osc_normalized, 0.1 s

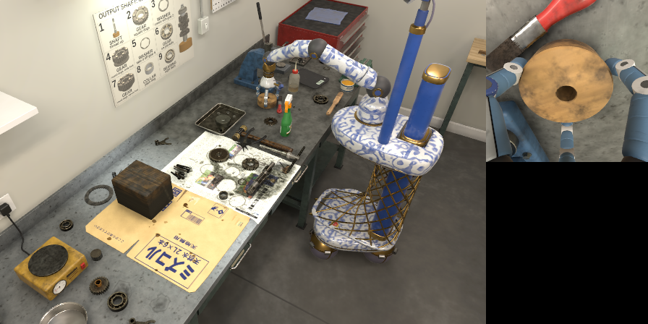R 645 34 35, 0 1 -100, 58 82 1, 103, tips 0 -61 147, 51 29 148, -51 29 148. Base. Camera -335 1708 1248, 42 -62 -66, -82 -57 1

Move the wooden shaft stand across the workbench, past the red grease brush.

[-0.086, 0.003, 0.062, 0.000, 0.000, 0.000, -0.24, 0.000, 0.000, 0.000, 0.000, 0.000, 0.000, 0.000, 0.000, 0.000, 0.000, 0.000, 0.000]
